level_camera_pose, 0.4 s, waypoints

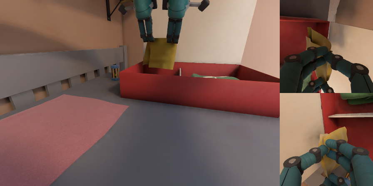R 126 -17 505, 11 79 60, -28 60 -75, 0, tips 0 -5 143, 12 7 144, -12 6 145. L 39 -21 529, 24 79 56, 18 -60 78, 0, tips 0 4 142, 12 -5 144, -12 -7 145. Base. Head 8 22. Camera 965, 0 37 93, 100 0 0
R531496376511579560472560425000t500500500i500500500m500500500 L510495382524579556518440578000t500500500i500500500m500500500 B500500500 E500500

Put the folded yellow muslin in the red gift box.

R533507379510582557471557423000t500515491i500487494m500486493 L511505387523581554518442579000t500485491i500509495m500515493
